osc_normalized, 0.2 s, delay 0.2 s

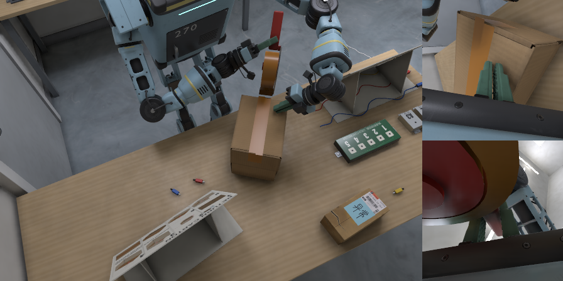R 337 189 1100, 28 86 41, -60 50 -63, 22. L 520 96 963, -47 -55 -69, 45 52 -72, 4. Base. Camera 1064 -429 1958, -47 22 -85, 49 87 -5

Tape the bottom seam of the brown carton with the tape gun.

[0.000, 0.002, 0.001, -0.006, -0.001, -0.001, 1.00, 0.000, 0.000, 0.000, 0.000, 0.000, 0.000, 0.85, 0.000, 0.000, 0.000]
